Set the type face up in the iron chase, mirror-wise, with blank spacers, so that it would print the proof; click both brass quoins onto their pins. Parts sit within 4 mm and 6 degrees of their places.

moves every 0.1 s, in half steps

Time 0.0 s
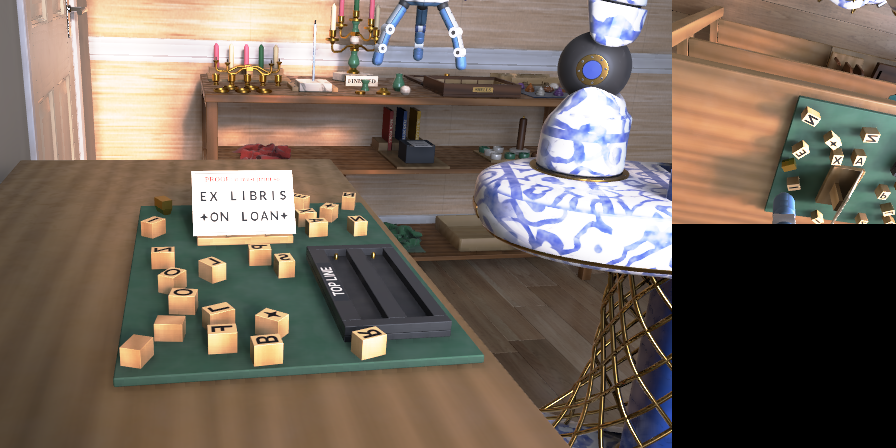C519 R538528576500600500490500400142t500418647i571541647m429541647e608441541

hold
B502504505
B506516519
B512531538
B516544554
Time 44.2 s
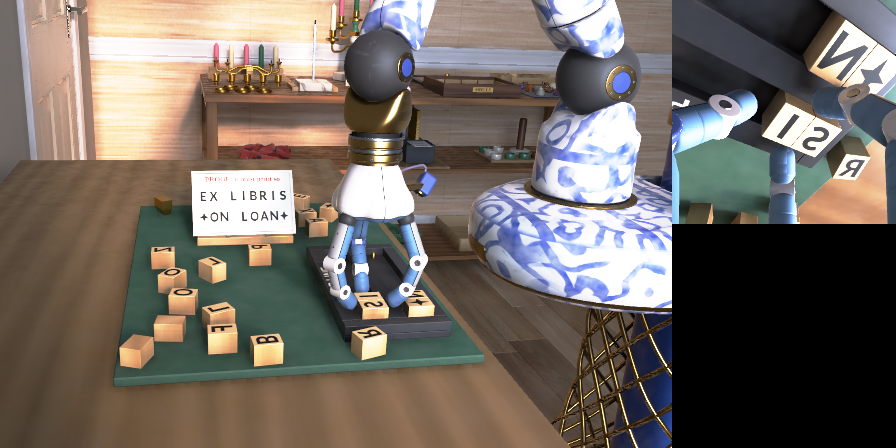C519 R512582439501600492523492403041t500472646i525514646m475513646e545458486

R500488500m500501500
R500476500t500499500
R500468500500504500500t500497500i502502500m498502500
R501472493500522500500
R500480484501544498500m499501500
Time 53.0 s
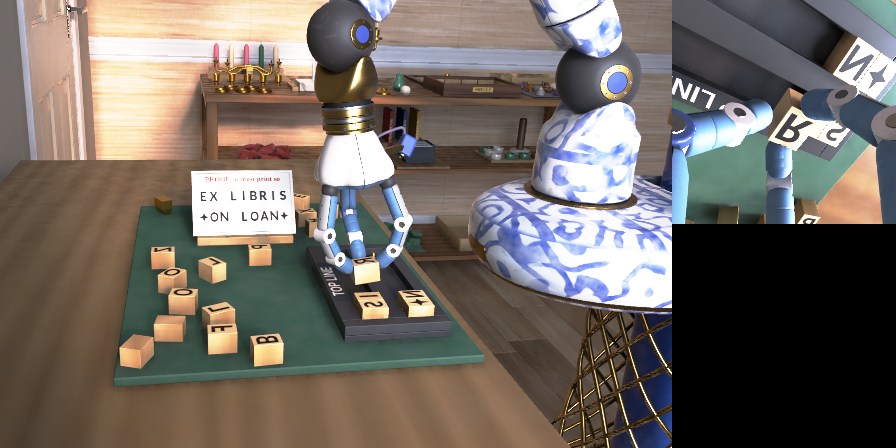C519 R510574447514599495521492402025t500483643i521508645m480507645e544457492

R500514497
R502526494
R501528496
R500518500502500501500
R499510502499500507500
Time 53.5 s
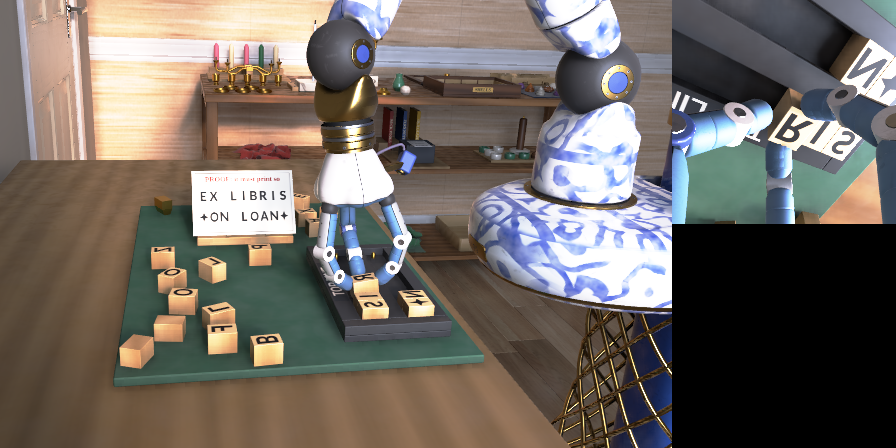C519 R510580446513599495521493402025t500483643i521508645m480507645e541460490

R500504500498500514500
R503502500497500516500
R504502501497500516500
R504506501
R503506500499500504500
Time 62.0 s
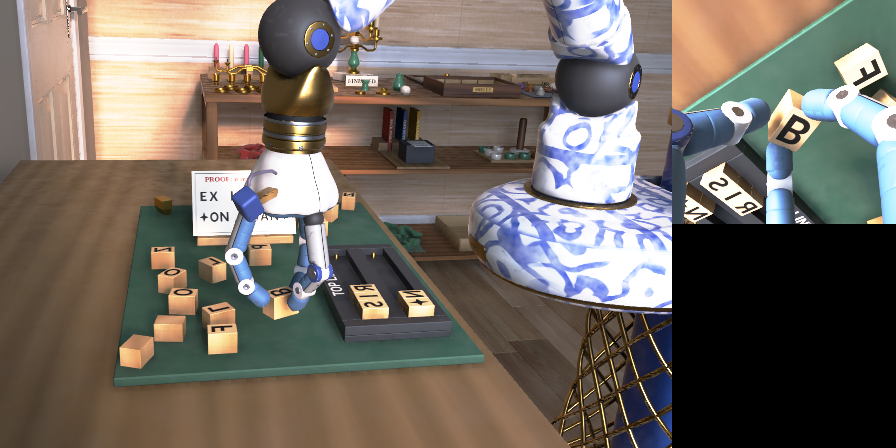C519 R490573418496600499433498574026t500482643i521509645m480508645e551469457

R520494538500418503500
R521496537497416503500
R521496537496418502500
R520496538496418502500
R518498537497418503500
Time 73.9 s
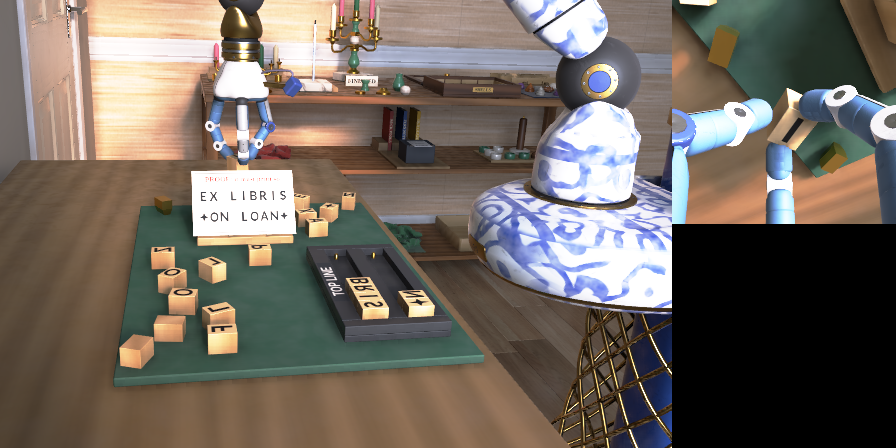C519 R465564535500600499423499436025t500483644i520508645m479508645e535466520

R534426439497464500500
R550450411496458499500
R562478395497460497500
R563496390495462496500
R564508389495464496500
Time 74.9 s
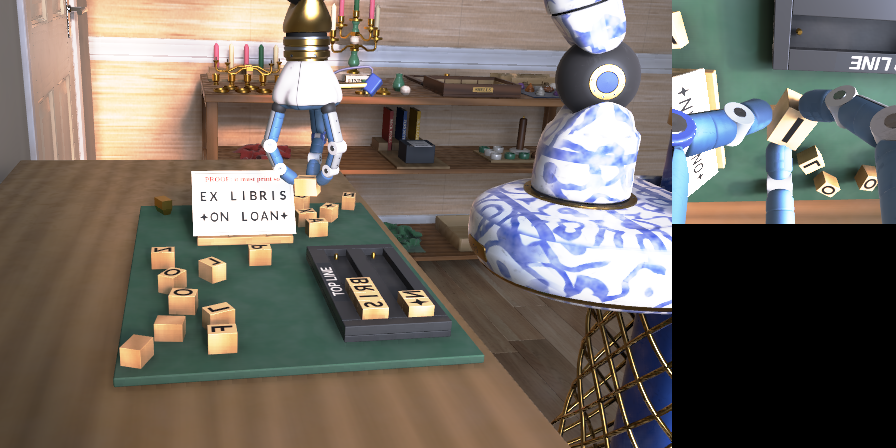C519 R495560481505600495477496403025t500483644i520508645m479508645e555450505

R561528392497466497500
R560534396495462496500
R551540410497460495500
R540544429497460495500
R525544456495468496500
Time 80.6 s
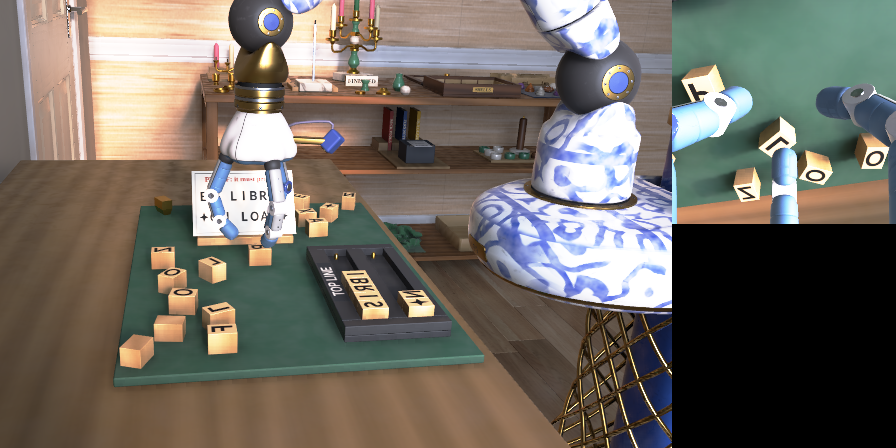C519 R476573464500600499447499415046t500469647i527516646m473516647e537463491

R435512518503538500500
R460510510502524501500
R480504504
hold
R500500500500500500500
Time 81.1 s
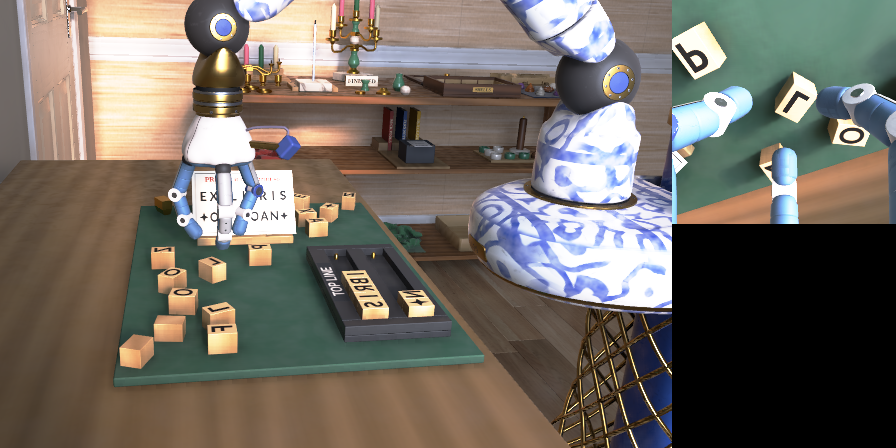C519 R466575467500600500431500428046t500469647i527516646m473516647e531469489

hold
hold
R500516500
R500534500500502500500
R500540500
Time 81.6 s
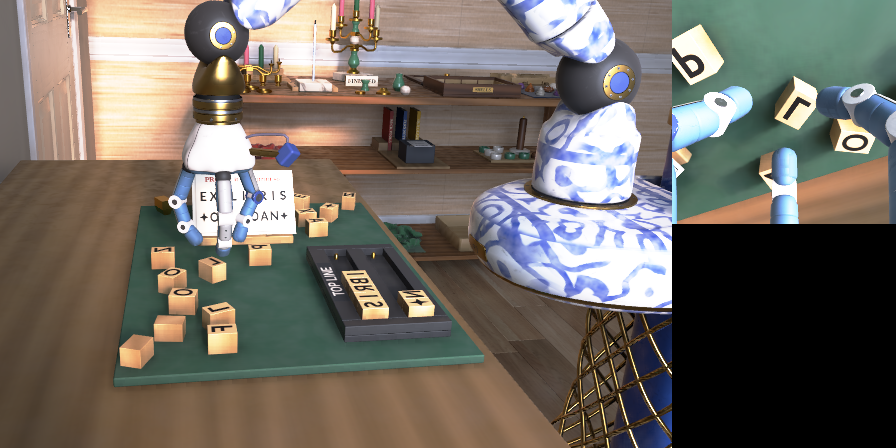C519 R466578467500600500430501428046t500469647i527516646m473516647e530471489

R500534500t500503500i498499500m503498500
R503522500t500509500i493496500m508495500
R500512500t500512500i490494500m511494500
R500504500t500503500i498498500m502499499
Rt500502498i495497498m505497497
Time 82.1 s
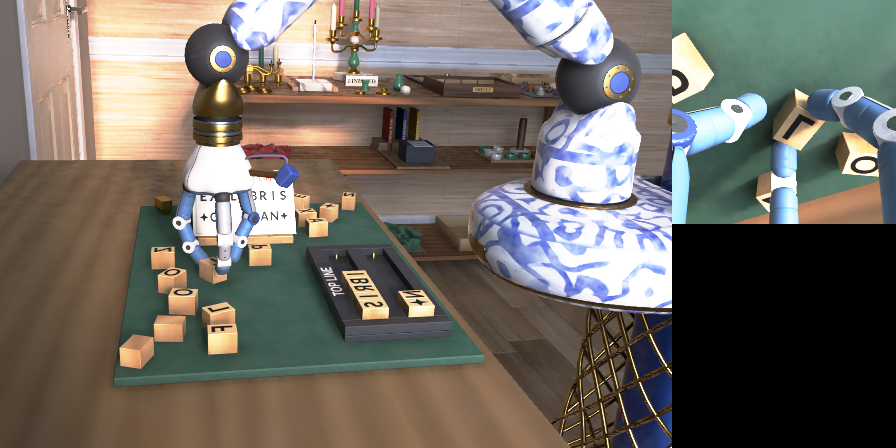C519 R466584467500600500430500428031t500479647i522512647m479512648e528473488

Rt500504497i491496495m509495495
Rt500506497i489495495m511494495
hold
R500498500
R500488500
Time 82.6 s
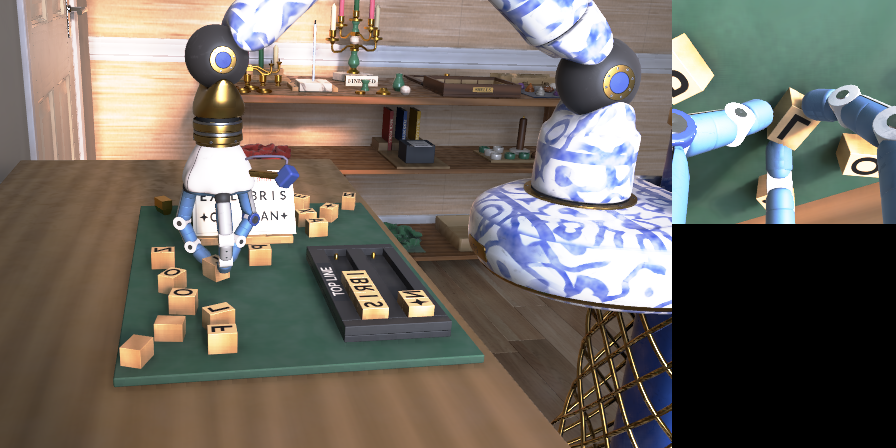C519 R466584467500600500430500428025t500484643i521509645m480507645e528473488

R500476500
R500460500
R500452500
R502466501
R500486500
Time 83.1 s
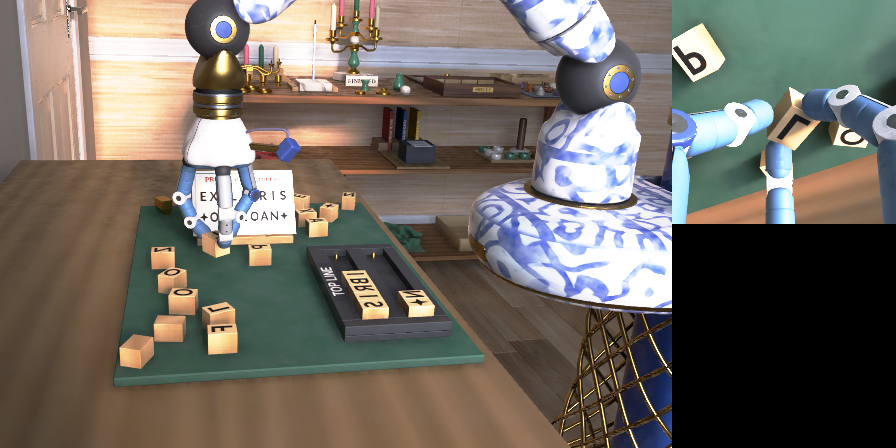C519 R466575467500600500430500428025t500484643i521509645m480507645e531469489

hold
hold
hold
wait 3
R518494497500490500500
R539488497497476500500
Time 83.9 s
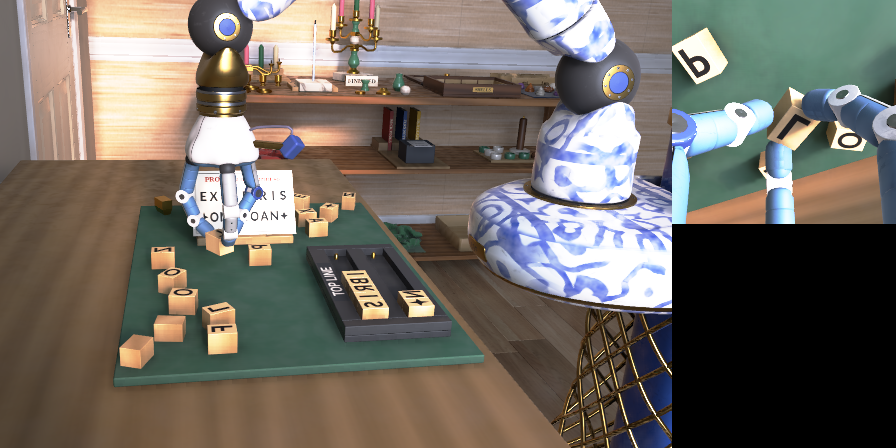C519 R468574466500600500434500425025t500484643i521509645m480507645e532468489

R559484496496462499500
R571486495494452498500
R579490491494442495500
R584494491492436493500
R584498491494434492500
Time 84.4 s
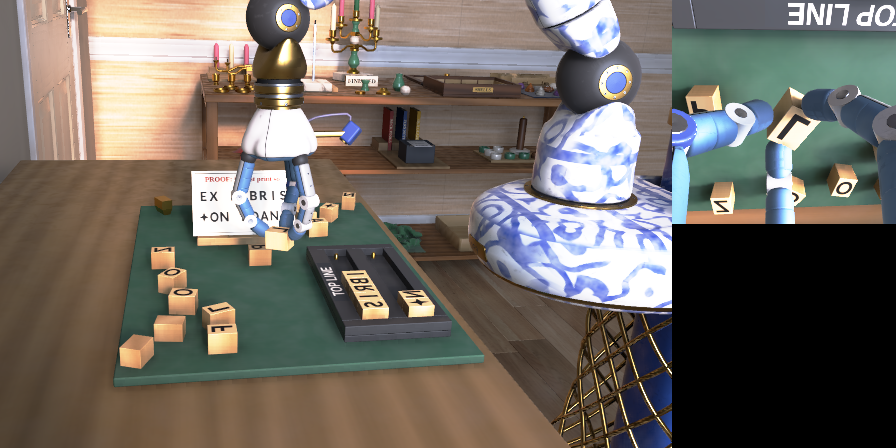C519 R488572464504600495476496403025t500484643i521509645m480507645e541459495

R586502492494436492500
R580506493497442492500
R569510493498450493500
R553512493500464494500
R538510496498476496500
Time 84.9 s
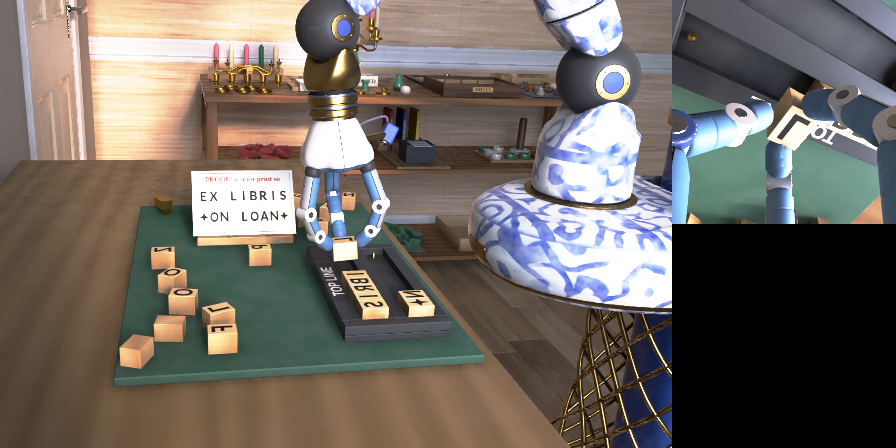C519 R506574462511599497520494402025t500484643i521509645m480507645e546455498

R520506499
hold
R500500500
hold
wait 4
R499504502
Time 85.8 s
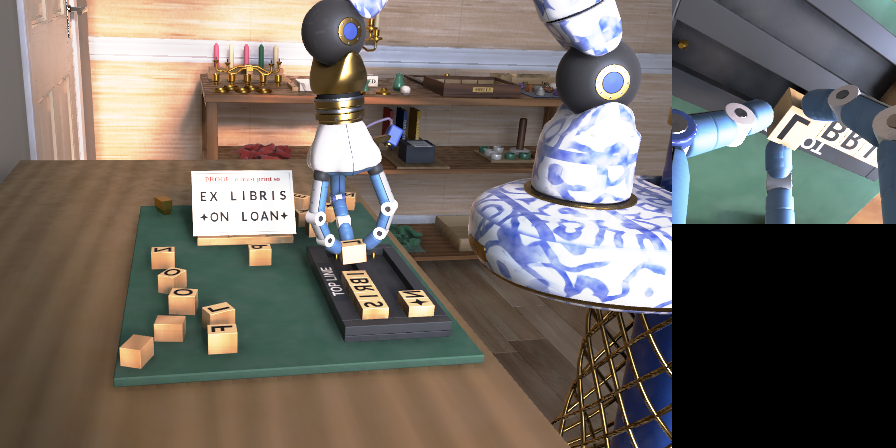C519 R507575462512599496522494403025t500484643i521509645m480507645e547455498

R500510503497498500500
R501516498
R503520497
R501520496
R498516499
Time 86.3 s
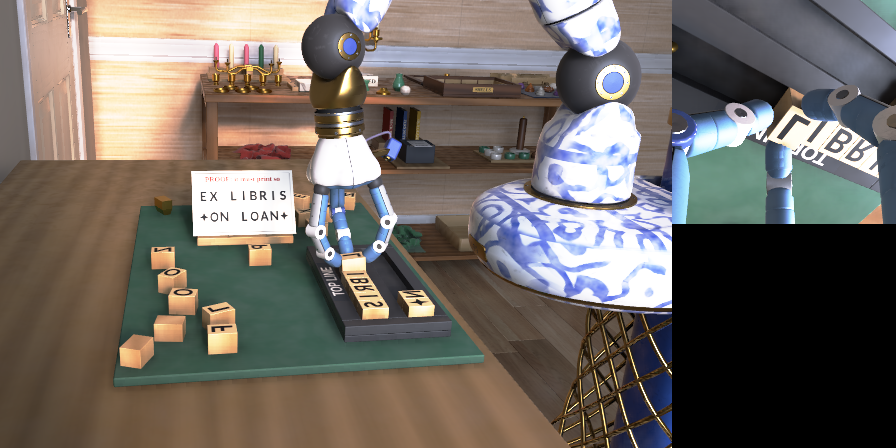C519 R507579462512599495523492403025t500484643i521509645m480507645e544457498

R499508502499500507500
R499504502498500514500
R503502500497500516500
R506502500497500516500
R504504501
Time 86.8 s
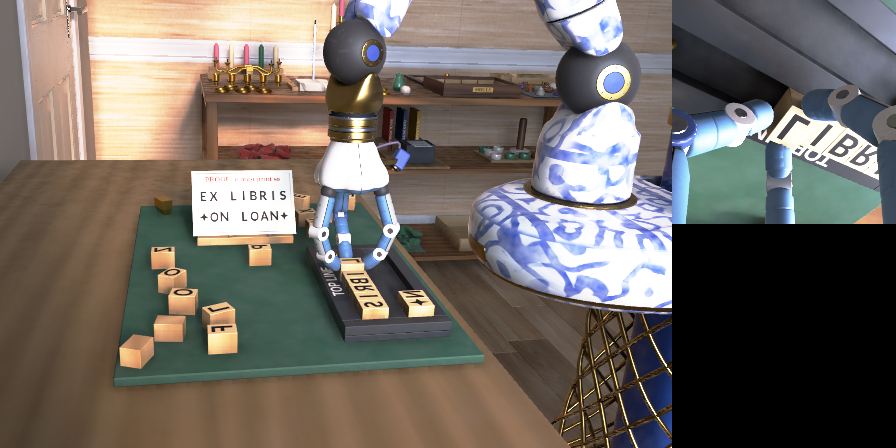C519 R508581462501600493524493403024t500484643i521509645m480507645e547455497

R503506500499500504500
R501508496
R502508494
R501504496
R500502497
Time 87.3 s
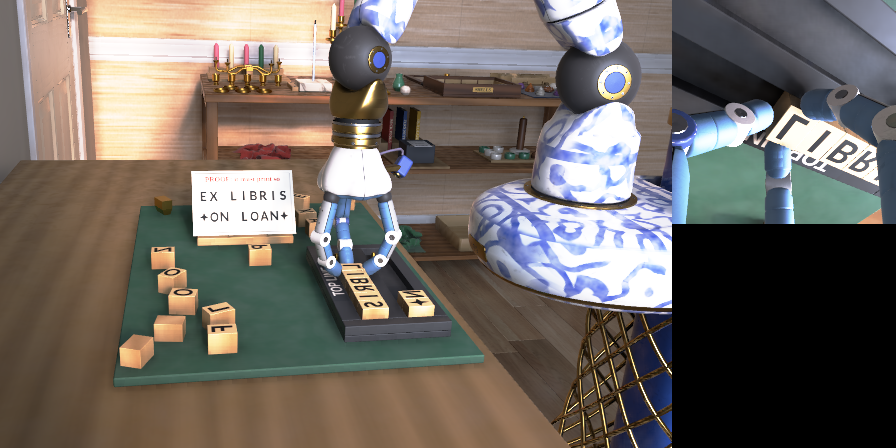C519 R508582461500600493524493403024t500484643i521508645m480507645e547455496

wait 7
Rt500499500i492499497m508499497
Rt500494502i497502499m503502499
Rt500489503i502505501m497506501
Rt500489503i504506502m494507502
Ri504506502m495507502
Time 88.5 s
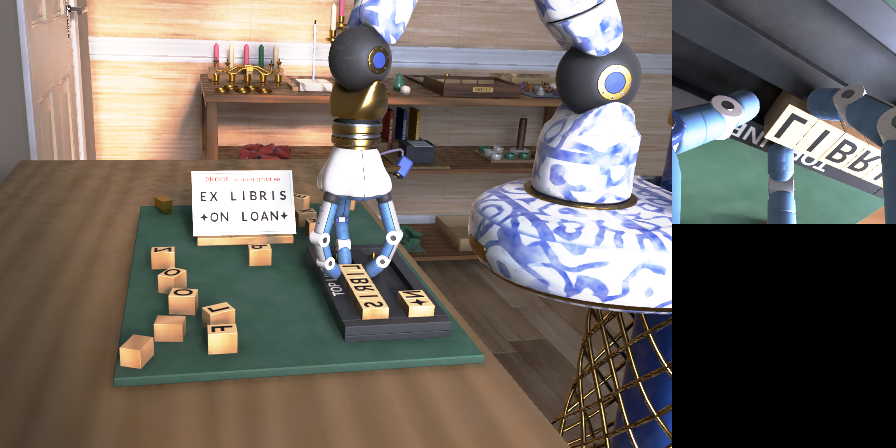C519 R508582461500600493524493403038t500473646i524512646m476512646e547455496

Ri502504501m497505501
R500496500i501502500m499502500
R500492500m500501500
R500482500i500499500
R502470501
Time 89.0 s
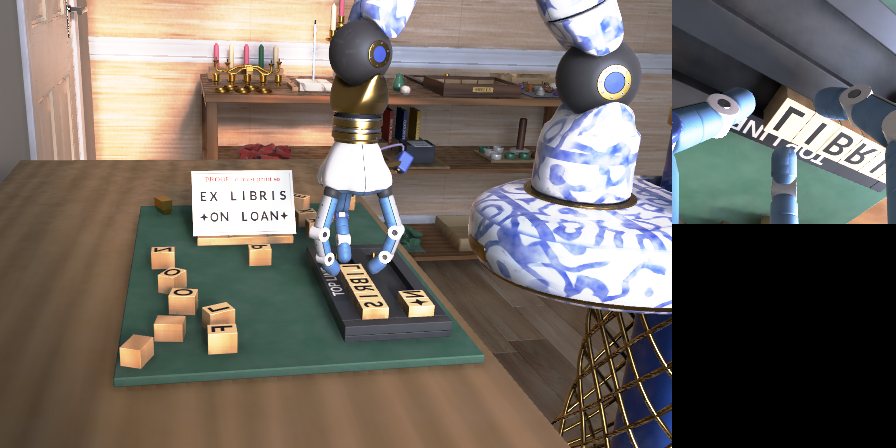C519 R508580461500600493524493403043t500471647i525515647m474515647e548454496

R487466491500502500500
R458472472501504498500
R431482451503506500500
R413486438503510500500
R406490432504512501500
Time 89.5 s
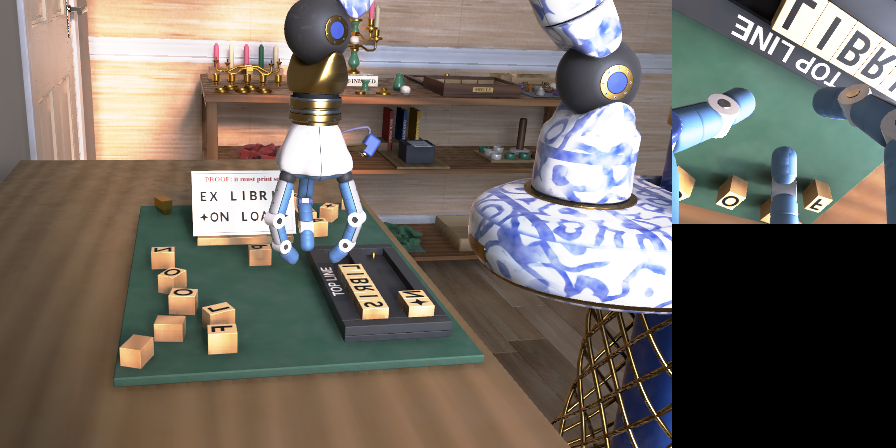C519 R493574450500600495518495402042t500471647i525514647m474515647e544458493

R401494431504514501500
R403498429504514501500
R403500429504512501500
R406506435504512501500
R415510440502510501500
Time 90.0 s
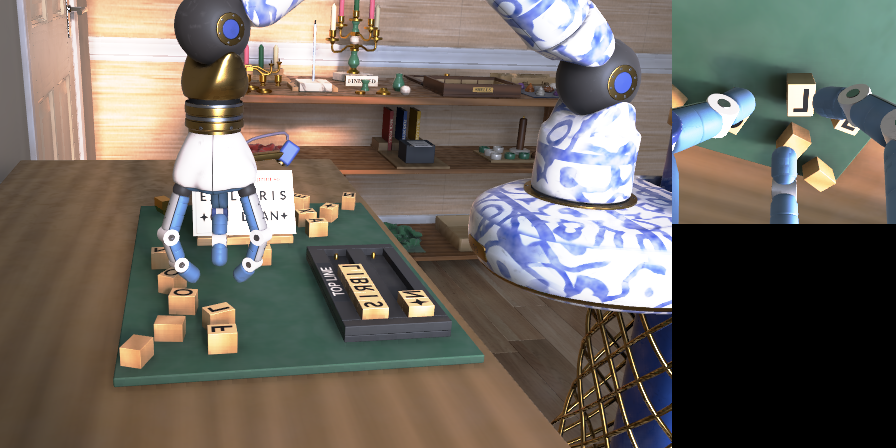C519 R468574433501600500507500400042t500471647i525514647m474515647e529476479

R433510453500508503500
R454510468500504503500
R472508481
R487504491499502502500
hold
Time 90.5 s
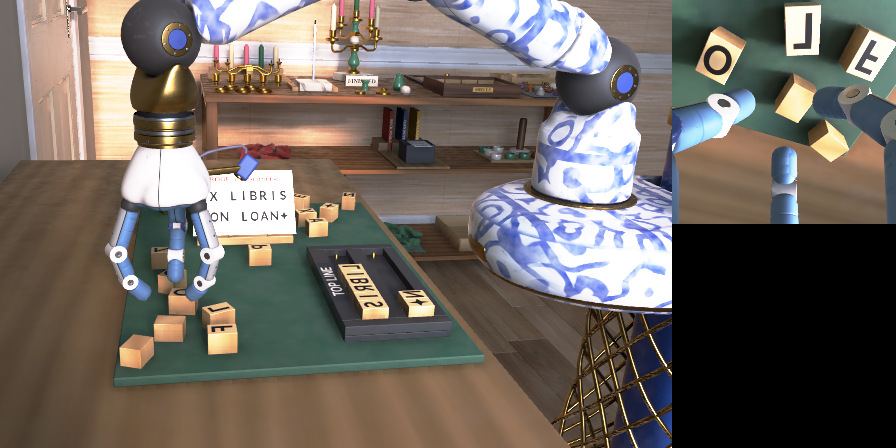C519 R459576427500600500504500400042t500471647i525514647m474515647e523491472

hold
R502500501
hold
hold
R500516497502500501500
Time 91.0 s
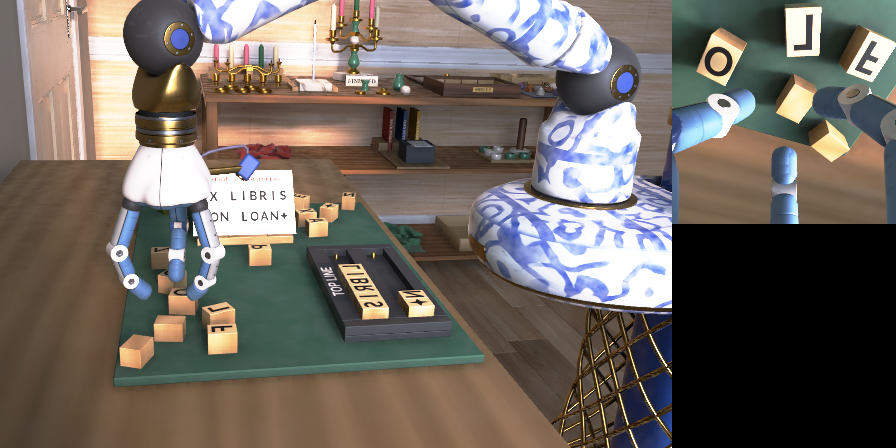C519 R459576427500600500504500400042t500471647i525514647m474515647e523490472

R500532497
R501538498502502501500
R502534501t500503500i497499500m503498500
R500524500t500509500i492496500m508495500
R500512500t500502499i497499499m502499499
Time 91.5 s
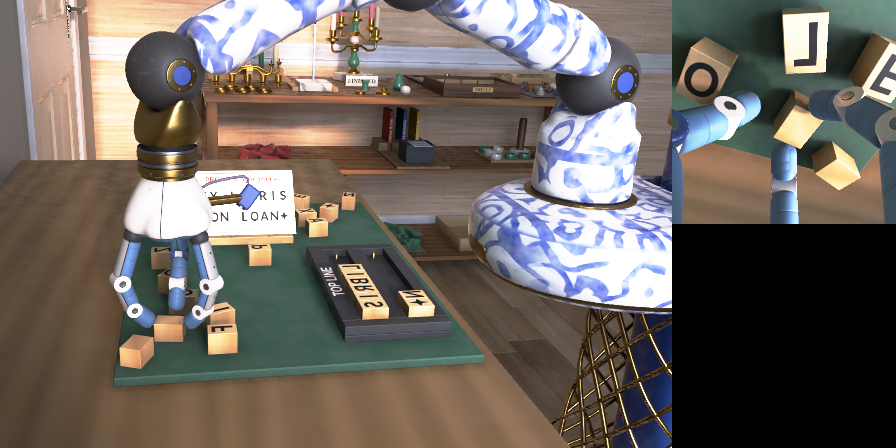C519 R459584426499600501503501400033t500476647i522512647m478512647e522493471

Rt500505498i493496497m507496497
Rt500506497i490494495m510495495
Rt500508497i488494495m512494495
R500500500
Ri489497496
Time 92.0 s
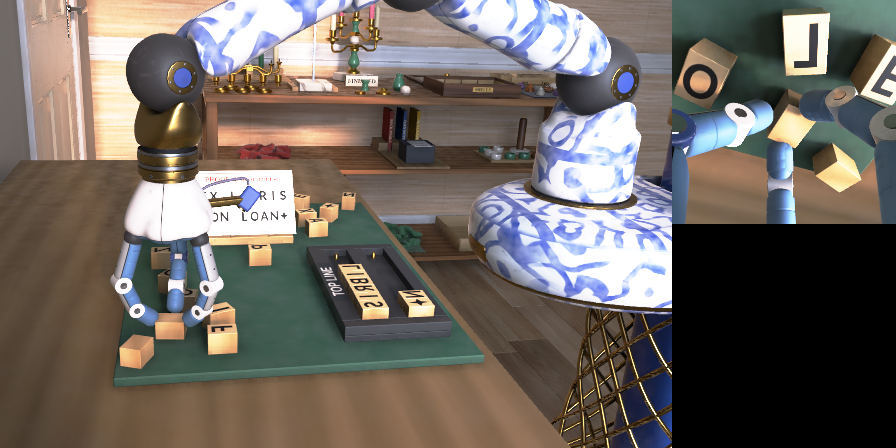C519 R459584426499600501503501400024t500484643i520508645m479508645e522494470

R500498500
R500488500
R500478500t500499501i490499497m509498497
R500464500i493500498m507499498
R502452501i492499497m508499497
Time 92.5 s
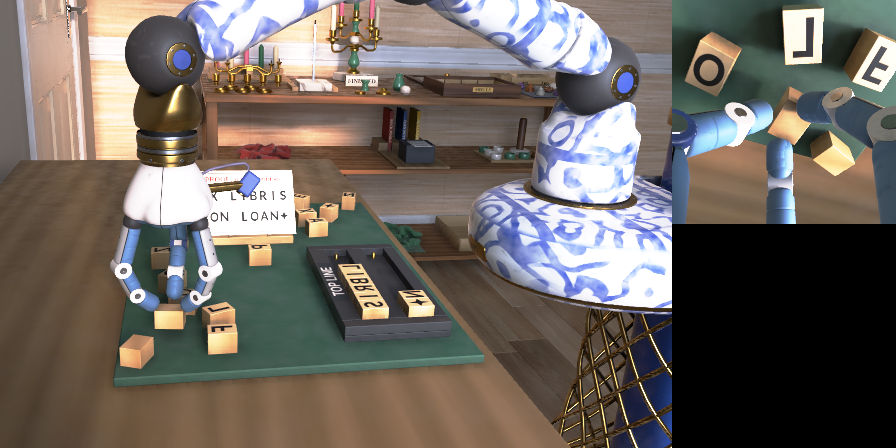C519 R459579426499600501503501400022t500483644i518507645m481508645e523492471

R502464501t500501500i491499497m509498497
hold
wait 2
R500498500
hold
hold
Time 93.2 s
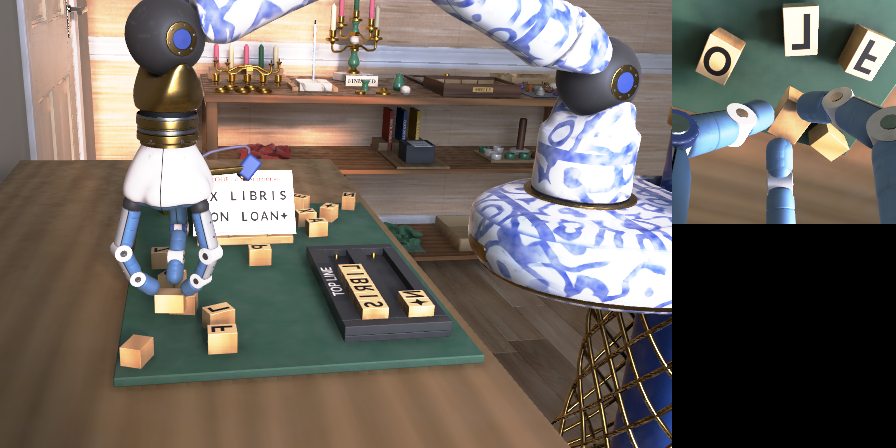C519 R459575426499600501503501400021t500484644i518507645m481507645e523490471

hold
hold
R518492513503500500500
R539486528
R563482549503500500500
R578488559504500501500
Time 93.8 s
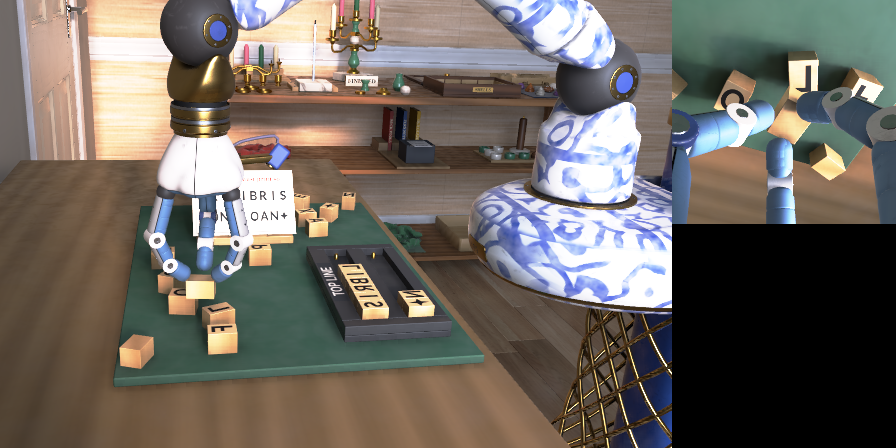C519 R468573434499600502503502400021t500484644i518507645m481507645e528480475

R581504562506500500500
R572520554
R553528540
R533530523503502500500
R512528510
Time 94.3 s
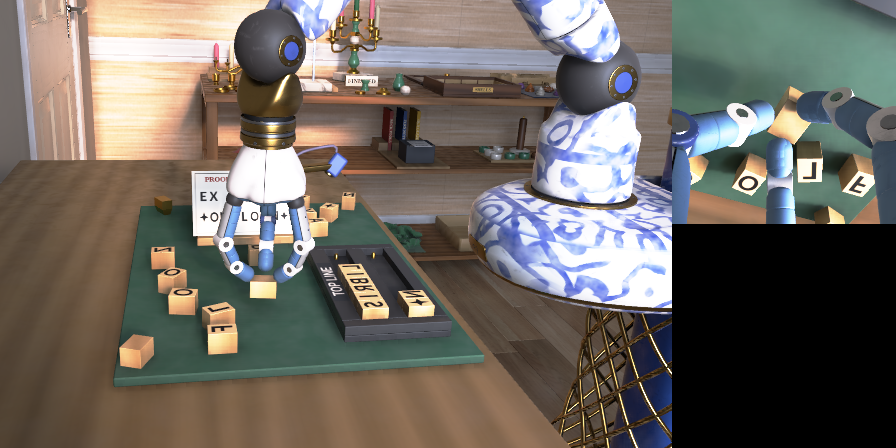C519 R482579444498600505502505400021t500484644i518507645m481507645e536468481

R503526503501500498500
R500520500
R500514500
hold
R500502500
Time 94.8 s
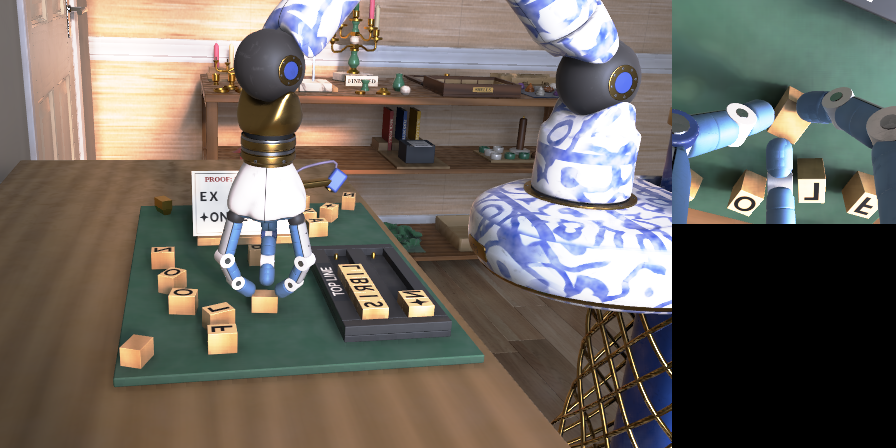C519 R482583444499600505502505400021t500484644i518507645m481507645e534470480

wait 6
Rt500499500i492499497m508499497
Rt500496501i496501499m504501499
Rt500490502i503505500m498505500
Rt500488502i506507501m494507501
Rt500491502i507507501m493506501
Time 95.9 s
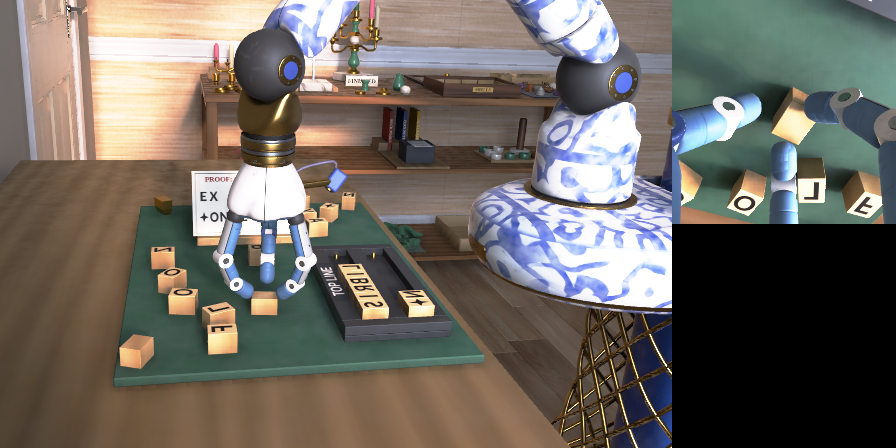C519 R482583444499600505502505400035t500473646i522512646m478513646e534470480

Ri505504501m495503501
R500498500m498501501
R500494500
R500486500
R500470500
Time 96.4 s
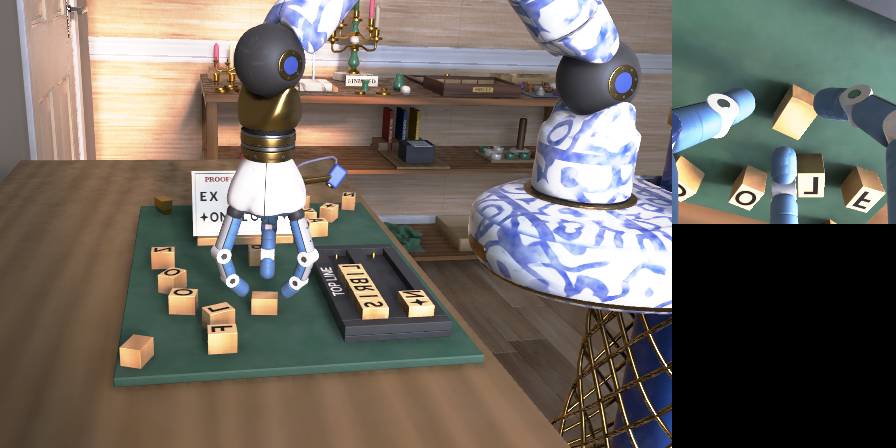C519 R482581444499600505502505400042t500471647i525515646m475514647e534469480

R500462503498500499500t500498500i502501500m499501500
R499468507493498499500
R498484511490498499500
R498494509
hold
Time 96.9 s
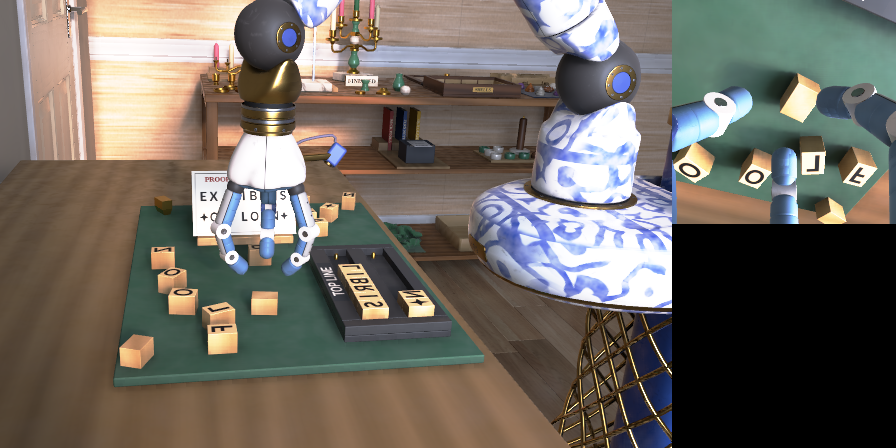C519 R482575446499600501503501400046t500469647i527516646m474515647e536466485

R500500500498500499500
hold
hold
R501518496
R502536494501498498500
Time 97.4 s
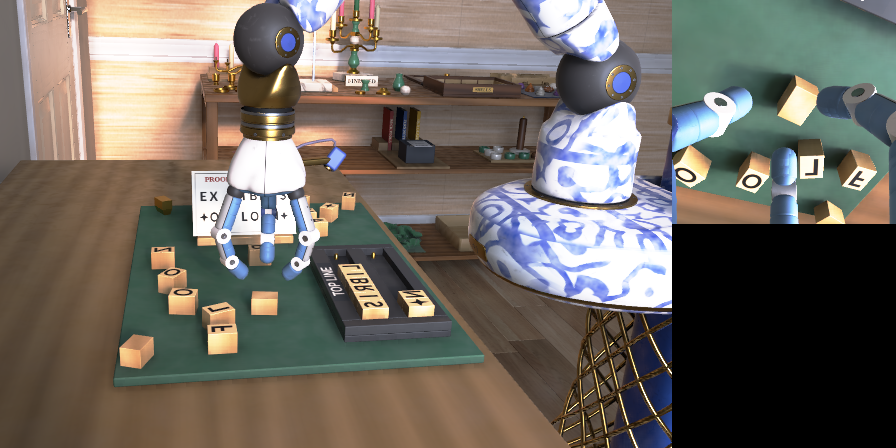C519 R482578445500600500503500400046t500469647i527516646m474515647e536466485

R501540496
R500532497t500503500i498499500m503498500
R500522500t500508500i493496500m508496500
R500512500t500512500i490494500m510494500
R500504500t500505500i491494500m505497500
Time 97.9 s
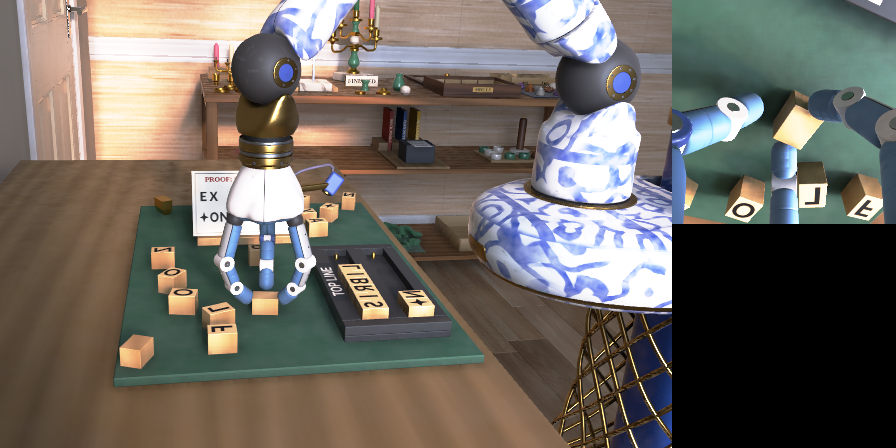C519 R482584445500600500504500400031t500479647i522512647m479512648e532470483

Rt500505500i501500500m500500499
Rt500502499i496498498m506498498
Rt500505498i491496496m510495496
Rt500506496i487494494m514493494
R502498501t500505497
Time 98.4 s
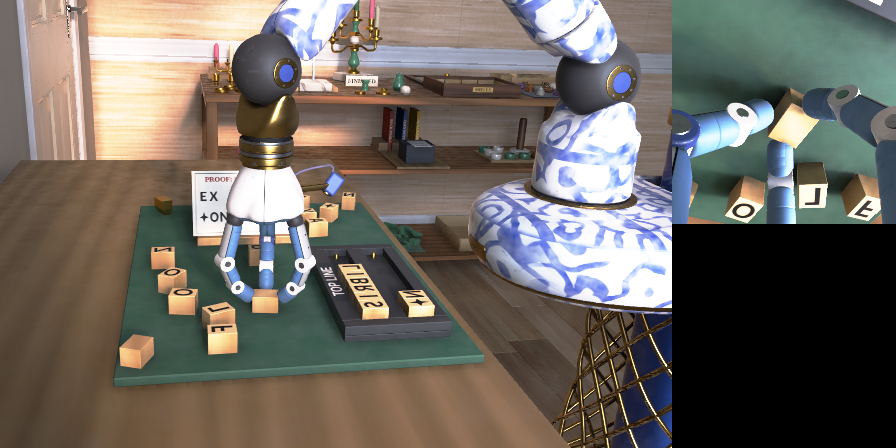C519 R482584445500600500504500400023t500485644i522508646m480507646e532470483

R502488501
R500476500t500501500
R500462500i488498496
R500454500
R500466500
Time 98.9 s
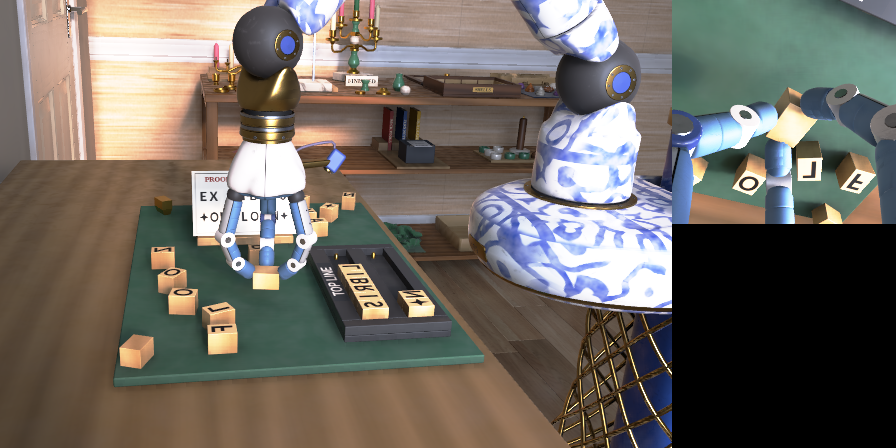C519 R482576445500600500504500400022t500486643i521508646m480507646e535467484

R500486500
hold
hold
R517492517498496499500
R535484536497492495500
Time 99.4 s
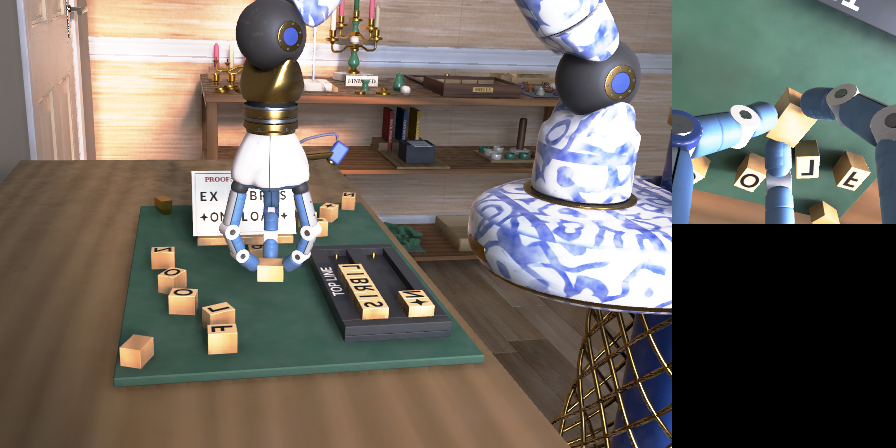C519 R485575447501600500506500400022t500486643i521508646m480507646e537465485

R558482558495488490500
R572488573495482488500
R577498577495480488500
R571506571496482486500
R555510555496488489500
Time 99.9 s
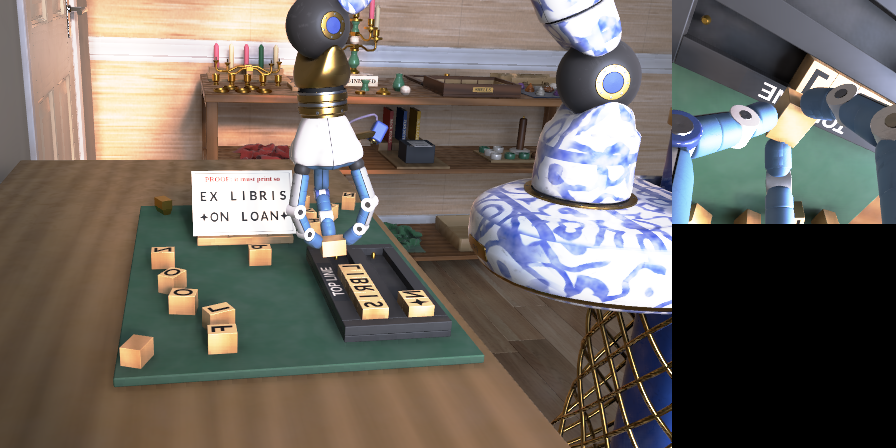C519 R503574464511599496520494402022t500486643i521508646m480507646e545456498

R535512536498492493500
R518508518
hold
R500500500500500497500
hold
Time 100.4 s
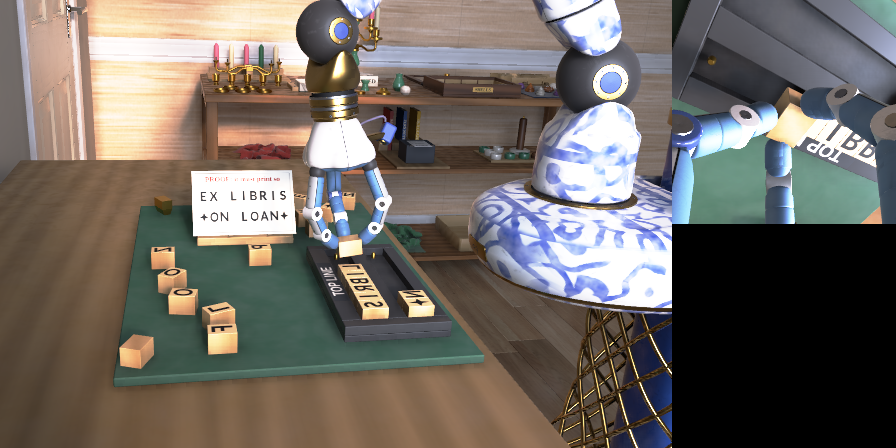C519 R506575467514599495522492403022t500486643i521508646m480507646e546455501

R500500500
hold
R502504501
R500508500499498502500
R498516499
R500520497
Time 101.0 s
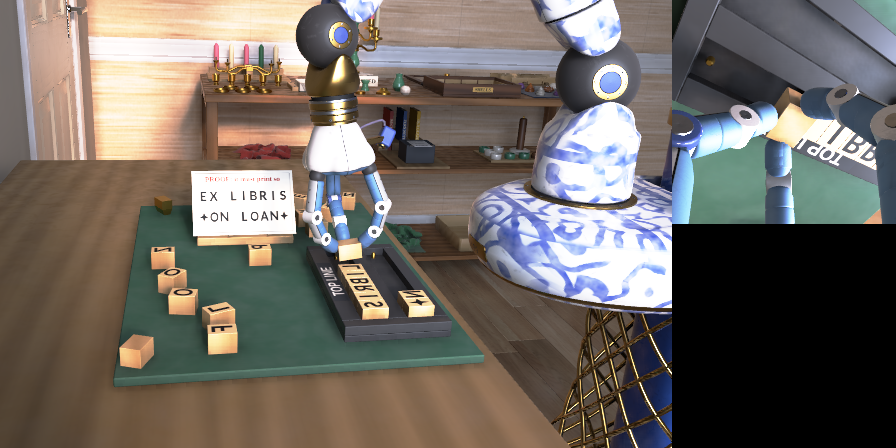C519 R506577467513599495523492403022t500486643i521508646m480507646e545456501

R501520496
R501514498
R500508500499500507500
R500504500497500513500
R500502500497500516500
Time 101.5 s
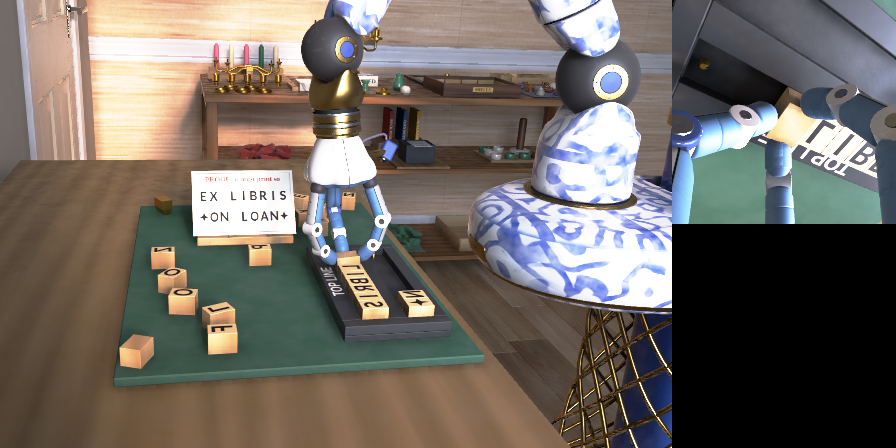C519 R506580467509599494523492403022t500486643i521508646m480507646e545456500

R504502501497500516500
R504506501
R503508500499500504500
R501508496
R504506493
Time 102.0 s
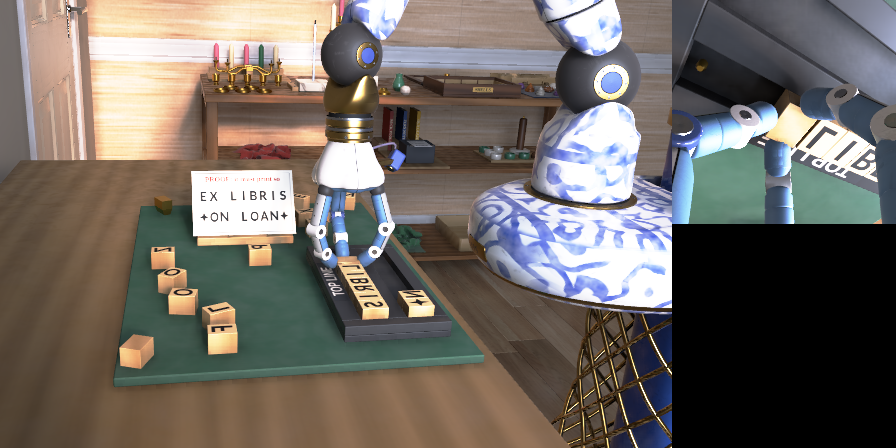C519 R506582467502600492524492403022t500486643i521508646m480506646e547455499

R502504494
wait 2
Rm512499496
Ri491499497m509499497
Ri497500499m503500499
R500500500t500499500i501500500m500501500
Ri501501500m499501500
Rt500498500i501501500m499501500
Rt500497500i502502500m498502500
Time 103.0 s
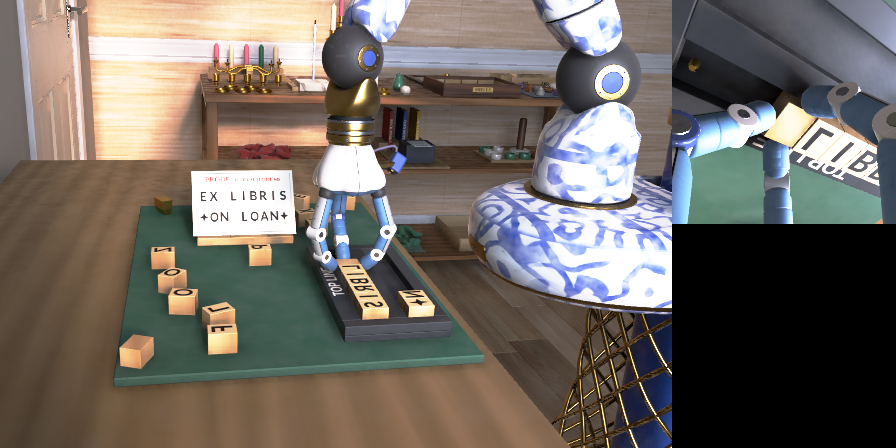C519 R507582466502600493524492403025t500485643i523508646m478506646e546455499

Rt500492501i505504500m495504500
Rt500490502i504505500m496506500
Rt500491502i501504500m498506500
Rt500494502i499503501m500504501
hold
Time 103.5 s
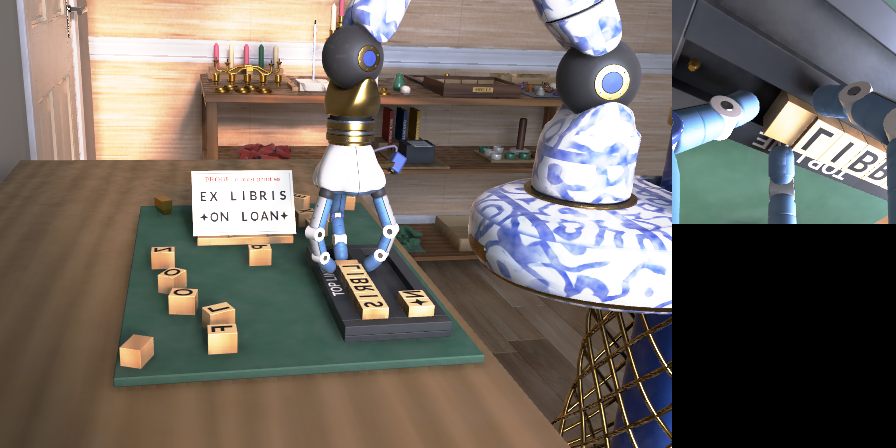C519 R507582466502600493524492403040t500473646i526513646m475513646e546455499

R500496500t500498501m500501501
R500488500m500501500
R500476500
R506468502500504500500
R535472514503518500500
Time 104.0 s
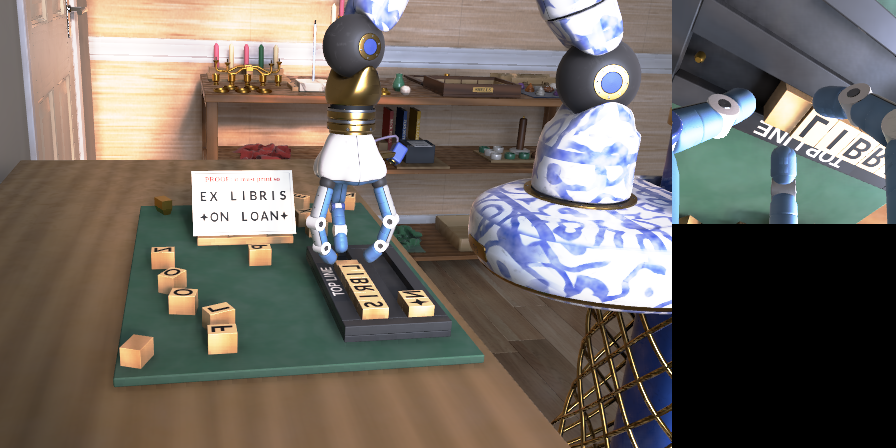C519 R507578466501600492523492403042t500471647i526514647m475514647e550453500

R566482531506536500500
R579488547508558499500
R571488559511572499500
R556490564511580496500
R540492564511582496500
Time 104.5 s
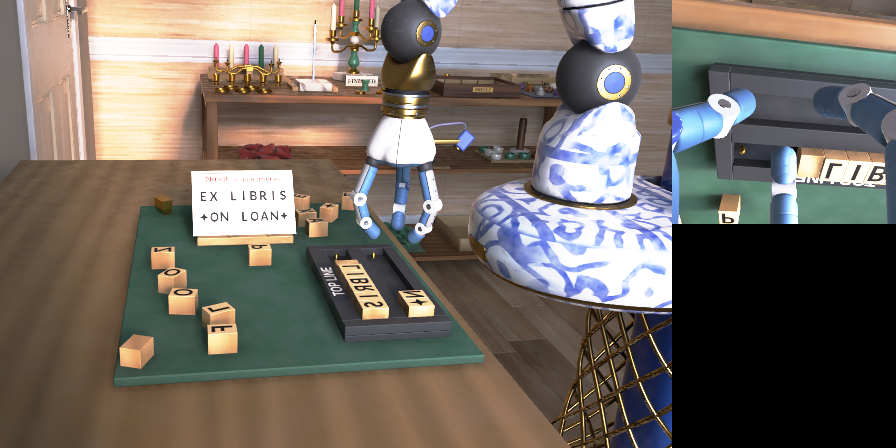C519 R524574478499600499471499404042t500471647i526514647m475514647e567445499

R523494562511580494500
R516492561509580492500
R506494561508580491500
R499496560508580491500
R493496557506580490500
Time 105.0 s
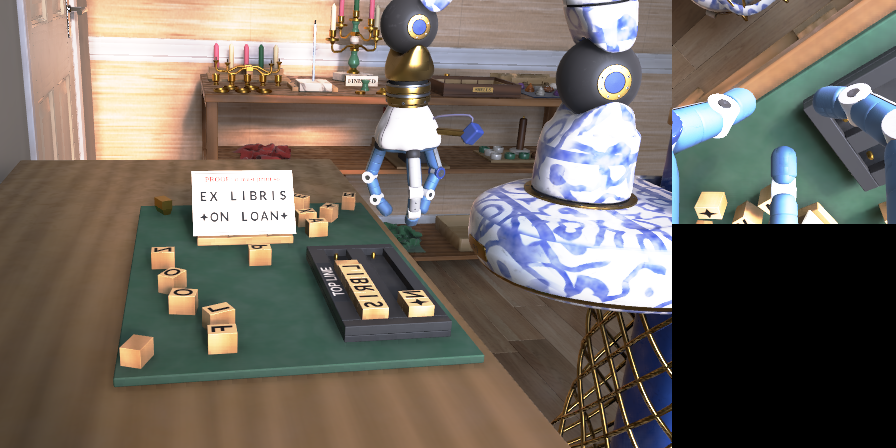C519 R528573494508600504415509448042t500471647i526514647m475514647e570444501

R487496558506580490500
R481496555505578488500
R477498554502578489500
R470500553499578489500
R464500551498580490500
